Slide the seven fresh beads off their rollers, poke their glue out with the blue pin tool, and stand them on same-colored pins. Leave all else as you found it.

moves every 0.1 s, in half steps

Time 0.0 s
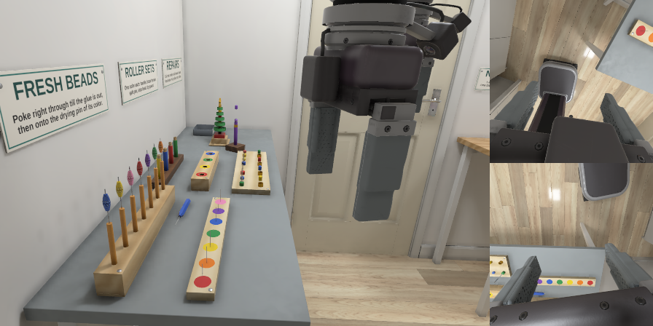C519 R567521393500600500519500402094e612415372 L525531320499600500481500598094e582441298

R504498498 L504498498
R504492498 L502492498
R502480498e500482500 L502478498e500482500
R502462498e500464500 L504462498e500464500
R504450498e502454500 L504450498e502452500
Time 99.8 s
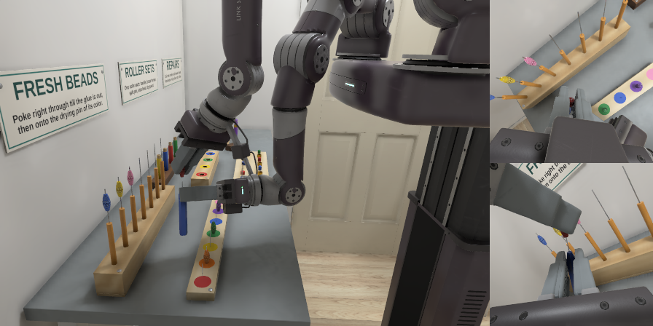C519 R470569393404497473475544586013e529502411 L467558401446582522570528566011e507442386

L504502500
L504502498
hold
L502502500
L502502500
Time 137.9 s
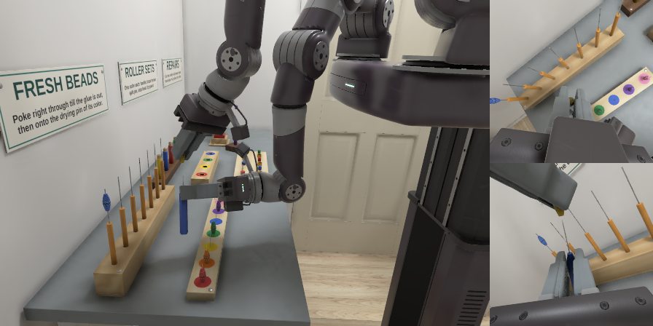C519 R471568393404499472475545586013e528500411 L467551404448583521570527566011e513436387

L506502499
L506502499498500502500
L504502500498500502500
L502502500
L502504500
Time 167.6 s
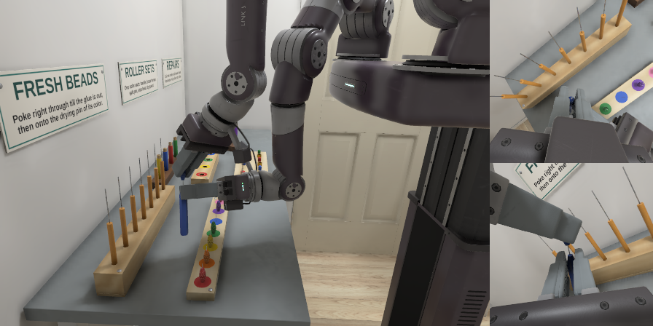C519 R470568393404500471474545586013e527500411 L468559400445581522570530565011e509444385

L502502498
L502504498
hold
L502502500
hold
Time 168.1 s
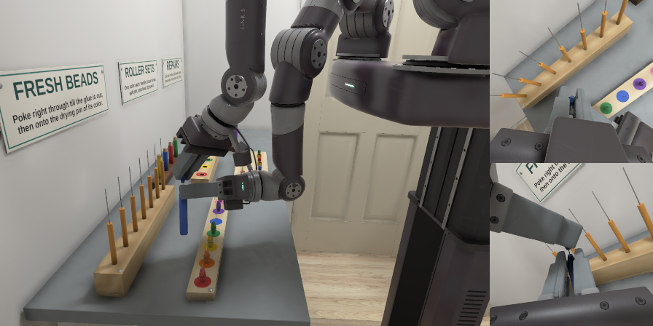C519 R470568393404499471474545586013e527500411 L468561400445581522570530565011e509445385

hold
hold
L503490506
L501482510
L502472514
L502464518
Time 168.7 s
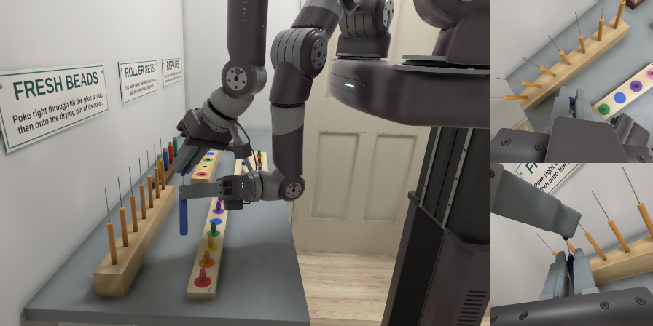C519 R470568393404499471474545586013e527500411 L468556402445581522570530565011e510442386

L502462520
L500460520
L504460516
R502498504 L509462509
R502498516500502498500 L522472498502500502500
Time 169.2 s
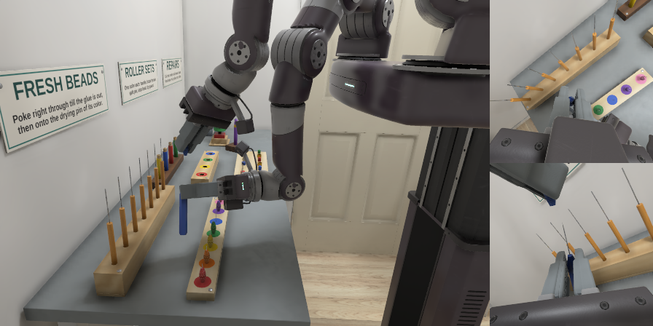C519 R471568394404500471474545586013e527500411 L469547405445581522570530565011e516434387

R502498534499504494500 L531486489506496501500
R503500564497506490500 L534512484512494503500
R504502590497508488500 L532536484519492504500
R504502606496510486500 L531548487523490504500
R502498610494512485500 L529550491525488503500
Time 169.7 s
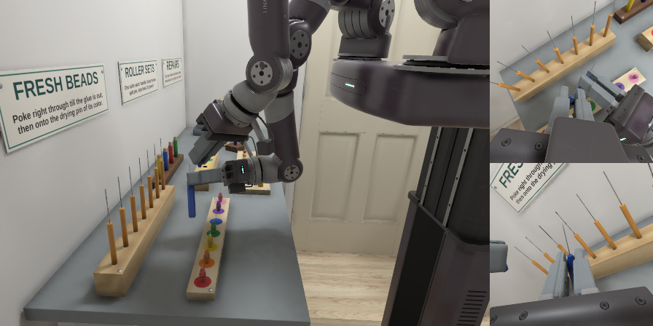C519 R471569414403510477485549586013e521496421 L477553401441576529564521574011e514439384

R503484604495510487500 L527552507523488504500
R504466596497508488500 L523554528521490506500
R504448590497508490500 L516558551521490506500
R503436586497508490500 L511560565521490504500
R503432582497508490500 L510562571521492504500
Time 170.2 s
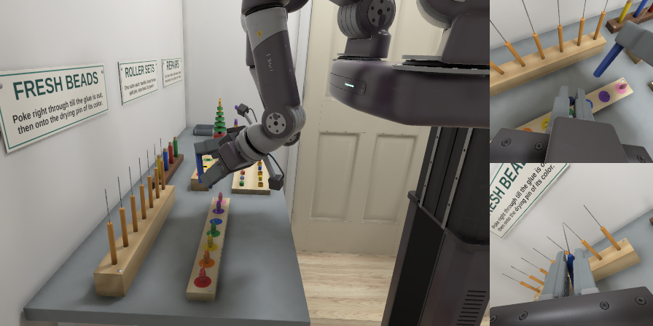C519 R471557439403521484497553585013e511481442 L481569412435567537556508582011e511460393

R502434578497506490500 L510562569519492504500
R501448560497504494500 L510558551516494502500
R500462540 L508552535510496501500
R500480518500502500500 L504540516506498501500
L502528504
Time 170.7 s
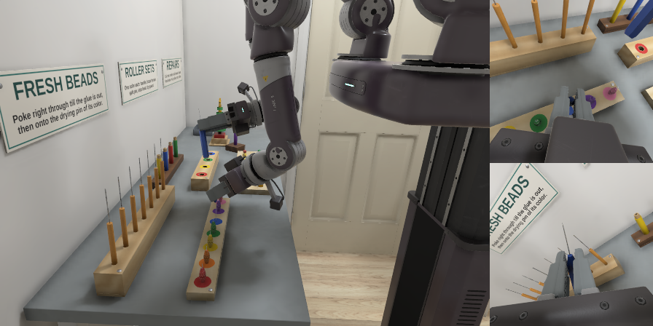C519 R471548451404525487502554584013e510467459 L482583423433561542552500585011e515479404

R500498498 L502512498
hold
L502498500
hold
hold
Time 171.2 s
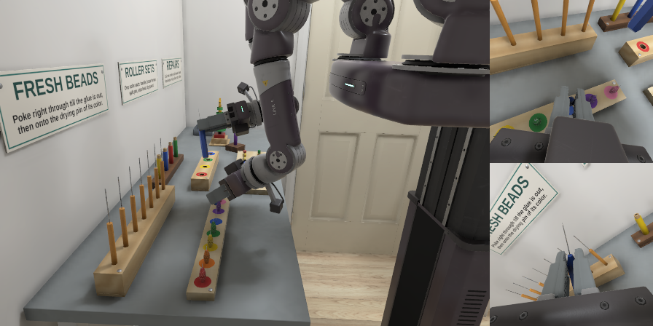C519 R471548451404524487502554584013e510467459 L482584423433561542553500585011e515480404

hold
L500500498
R502496496 L500500496
hold
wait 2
L504498500
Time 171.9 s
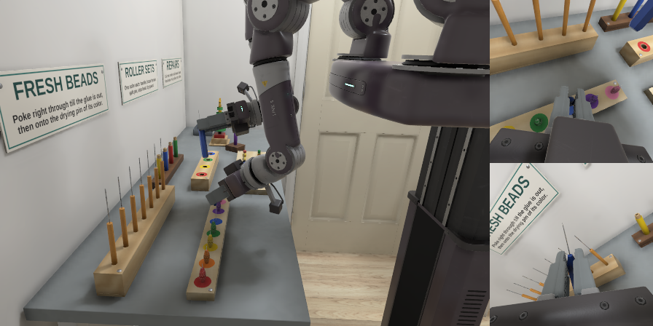C519 R471548450404524487502554584013e510467459 L482584422433561542553500585011e515481403

L506500499500500498500
hold
L504502500
hold
L502502500
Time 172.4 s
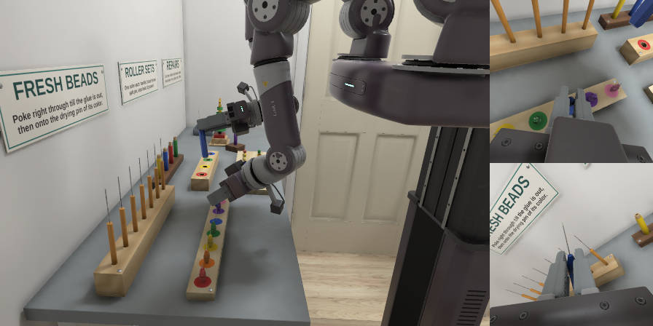C519 R471548450404524487502554584013e510467459 L483585423433562541553500585011e515481404

L502502500
L502504498
L502506498
L502506498
hold
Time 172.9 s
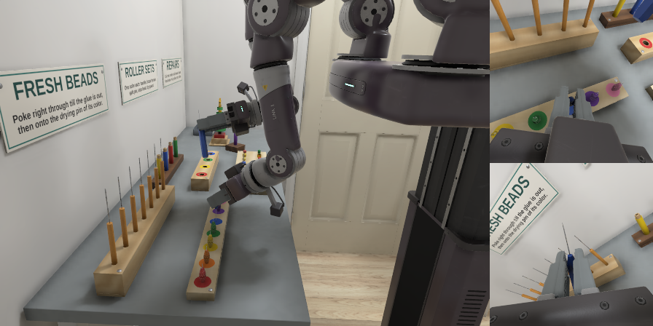C519 R471548450404524487502554584013e510467459 L483587423433562541553500585011e515482403

hold
hold
L502510500
L502524500
L502534498
L502534498
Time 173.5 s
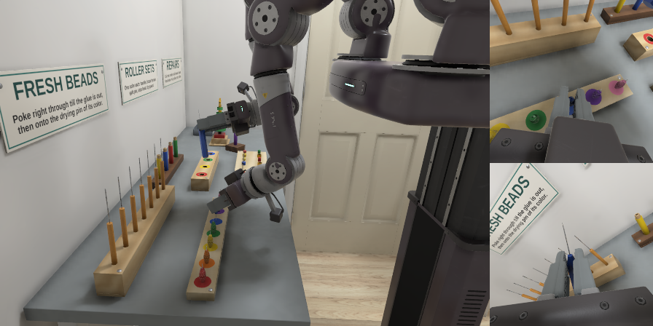C519 R471548450404524487502554584013e510467459 L483591423433562541552500585011e516487403

L502526498
L502516498
hold
L502500500498500500514
hold
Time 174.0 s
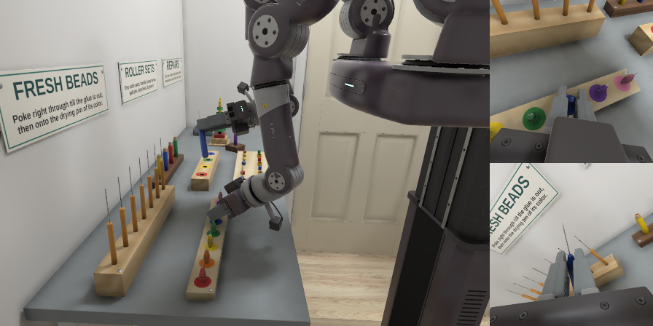C519 R471548450404524487502554584013e510467459 L483595423433562541553500585026e516491403

hold
hold
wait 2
R502494500 L502482498
R502490500 L502464498
R500484500496502498500 L502442496
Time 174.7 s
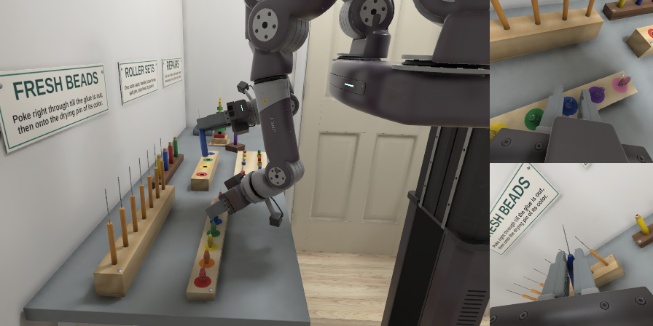C519 R471547451404524487502554584013e510466459 L483592423433562541553500585025e516487404

R498480502489506495500 L501428492500498500500
R493484509472512487500 L498432484500496502500
R488492515455520479500 L495442474498496502500
R482498520445528474500 L494454466498494502500
R482500520441534472500 L494458462498494500500
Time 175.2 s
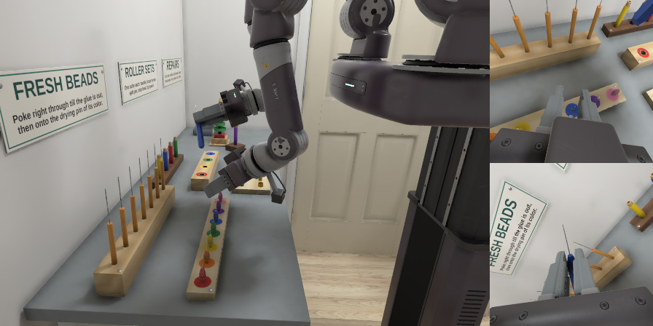C519 R468544454406534491521575563013e510457460 L482576418431562538550502587025e514472401

R484500520439536472500 L495462458498494500500
R486500522439538474500 L495464458498492502500
R488500521441540476500 L494466460496492502500
R492500519441542476500 L494466460496492500500
R492500519443544476500 L495468458498492500500
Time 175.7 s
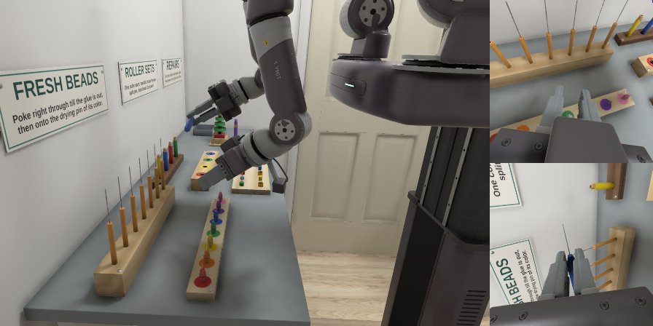C519 R464545459415552498552585503013e511446461 L480567407429563532544504589025e512463393

R494502519443548478500 L495468456498492500500
R496502517445550478500 L495470458496492500500
R496500515447550480500 L495470458496492500500
R498500514447552480500 L495472456496490502500
R499500512450554481500 L495472454498490502500
